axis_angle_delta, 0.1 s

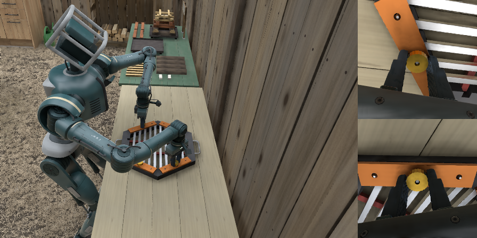R 518 -99 52, 0 0 -100, -58 -81 0, 27. L 298 161 53, 0 0 -100, 9 -100 0, 28. Base. Camera 584 -1095 1037, -6 81 -59, 99 12 7

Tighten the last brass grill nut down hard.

right position: 0.0 -0.1 0.0; rotation: 0.00 0.00 -1.00 27.5; gripper: 0.0
left position: -0.1 0.0 0.0; rotation: 0.00 0.00 -1.00 27.8; gripper: 0.0
base: 0.0 0.0 0.0
